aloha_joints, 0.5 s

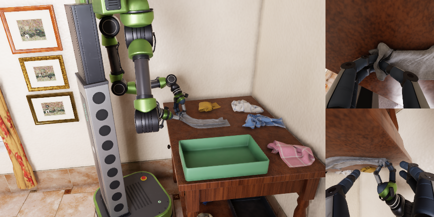R joints -68 -39 117 -66 -77 -17, 319 -64 824, 69 46 -56, -55 84 0, 89, tips 0 -54 146, 12 52 147, -12 53 147. L joints -19 -5 102 37 -75 118, 426 26 776, 1 -5 -100, 20 -98 5, 0, tips 0 6 140, 12 -11 144, -12 -9 144. Torso joints 629. Base. Camera -328 -1252 1542, 39 81 -43, 89 -46 -5
[-0.333, -0.089, 1.775, 0.654, -1.308, 2.053, 0.00, 0.000, 0.006, 0.140, 0.012, -0.011, 0.144, -0.012, -0.009, 0.144, -1.194, -0.675, 2.047, -1.153, -1.336, -0.299, 0.71, 0.000, -0.054, 0.146, 0.012, 0.052, 0.147, -0.012, 0.053, 0.147, 0.629, 0.000, 0.000, 0.000]

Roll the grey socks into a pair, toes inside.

[-0.343, -0.083, 1.760, 0.654, -1.297, 2.056, 0.00, 0.000, -0.013, 0.129, 0.012, 0.008, 0.136, -0.012, 0.009, 0.135, -1.192, -0.675, 2.048, -1.152, -1.334, -0.300, 0.71, 0.000, -0.054, 0.146, 0.012, 0.053, 0.147, -0.012, 0.053, 0.147, 0.629, 0.000, 0.000, 0.000]
